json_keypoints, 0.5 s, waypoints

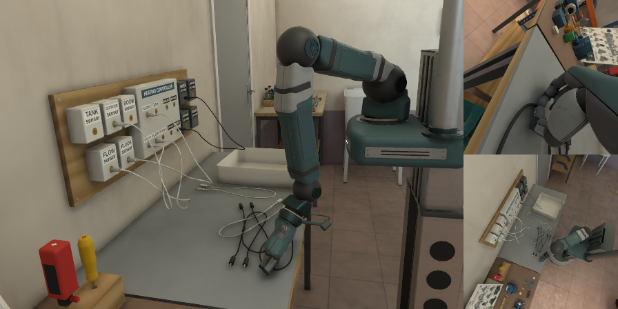R 343 313 -3, 34 -9 -94, 28 96 1, 0, tips 18 40 104, 20 54 105, 6 44 69. Base. Camera 173 1135 566, 28 -92 -28, -96 -28 -5
{"arm": {"points": [302.2, 323.8, 109.1, 340.4, 302.9, -3.2, 346.1, 322.1, -3.1], "thumb": [18.4, 39.6, 104.4], "index": [19.7, 54.2, 105.5], "middle": [6.1, 43.6, 68.7]}, "base": [0.0, 0.0, 0.000]}

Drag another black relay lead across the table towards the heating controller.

{"arm": {"points": [305.8, 318.8, 135.3, 343.1, 296.1, 23.0, 349.1, 315.2, 23.0], "thumb": [18.4, 43.5, 102.4], "index": [19.7, 49.2, 104.5], "middle": [6.2, 43.6, 63.9]}, "base": [0.2, 0.0, 0.000]}
